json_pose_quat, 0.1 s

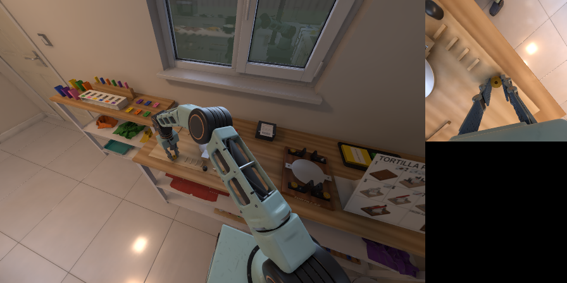R 385 546 36, 0 0 -100, -90 44 0, 27. Base. Camera -6 162 730, 62 22 -75, 33 -94 0
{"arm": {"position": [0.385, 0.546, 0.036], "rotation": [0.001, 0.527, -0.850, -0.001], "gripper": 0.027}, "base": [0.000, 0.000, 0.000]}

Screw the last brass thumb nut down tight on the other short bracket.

{"arm": {"position": [0.391, 0.525, 0.059], "rotation": [0.001, 0.549, -0.836, -0.001], "gripper": 0.019}}
